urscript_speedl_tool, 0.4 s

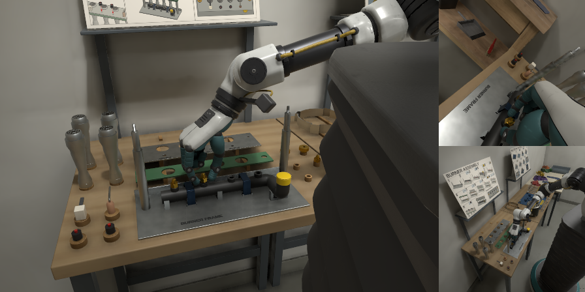R -38 337 550, 0 100 0, -91 0 -41, 9, tips 15 30 124, 15 64 125, 7 43 74, -10 41 66, -21 39 59. Base. Camera 393, -1 44 90, 100 2 0

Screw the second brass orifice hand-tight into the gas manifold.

speedl(in_tool([0.001, 0.000, -0.002, 0.00, -0.01, -1.56]), a=5)
rq_move(232)
set_thumb([0.000, 0.000, 0.000])
set_index([0.000, 0.000, 0.000])
set_middle([0.000, 0.000, 0.000])
set_ring([0.000, 0.000, 0.000])
set_little([0.000, 0.000, 0.000])
set_base([0.000, 0.000, 0.000])
